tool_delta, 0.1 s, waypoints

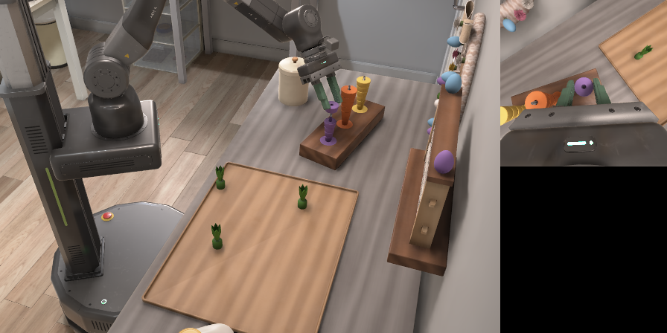R 211 758 1171, 37 82 -44, -76 0 -64, 36. Base. Camera 934, -1 64 77, 100 1 0

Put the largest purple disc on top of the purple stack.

R495498506499501500490 B500500500
